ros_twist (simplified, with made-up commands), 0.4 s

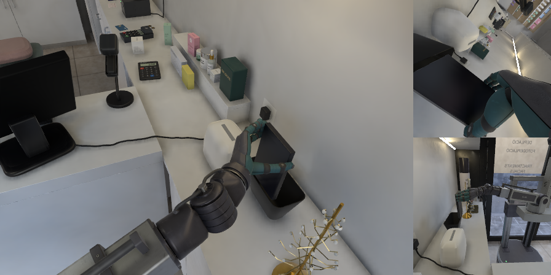R 279 -717 267, -2 -100 -8, 100 -2 0, 93, tips 15 -6 123, 21 107 117, 4 108 120, -12 108 118, -28 102 98. Camera -75 -385 727, 66 -30 -69, -39 -92 3

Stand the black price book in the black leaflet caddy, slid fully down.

twist: {linear: {x: 0.034, y: -0.087, z: -0.073}, angular: {x: -0.09, y: 0.02, z: 0.00}}
gripper: {position: 0.084}
thumb: {thumb_x: 0.000, thumb_y: 0.000, thumb_z: 0.000}
index: {index_x: 0.000, index_y: 0.000, index_z: 0.000}
middle: {middle_x: 0.000, middle_y: 0.000, middle_z: 0.000}
ring: {ring_x: 0.000, ring_y: 0.000, ring_z: 0.000}
little: {little_x: 0.000, little_y: 0.000, little_z: 0.000}
